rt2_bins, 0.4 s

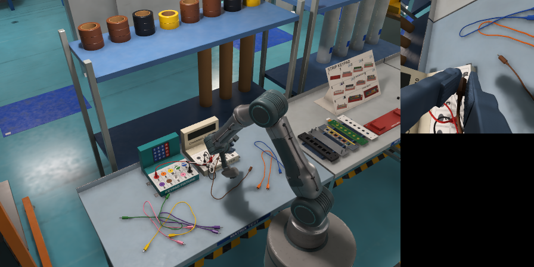R 561 -38 162, 32 -65 -69, -75 26 -61, 11. Base. Camera -483 817 1347, 65 -42 -63, -57 -82 -3

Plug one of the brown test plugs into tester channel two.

0 150 153 128 193 98 71 255 128 128 128
